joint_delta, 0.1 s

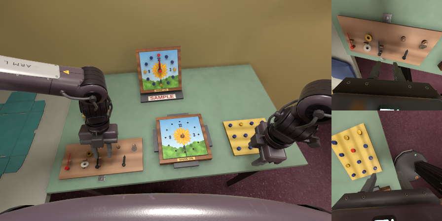R joints 102 82 -118 133 -77 -9 58, 312 -304 116, 0 0 -100, -99 13 0, 60. L joints 108 39 -133 115 -69 18 -12, 318 223 93, -38 10 -92, 12 -98 -16, 34. Torso joints 760. Base. Head 0 56. Camera 126 -1 658, 56 0 -83, 0 -100 0

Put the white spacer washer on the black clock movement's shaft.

L515526441464483523281500 B500500500 E500500
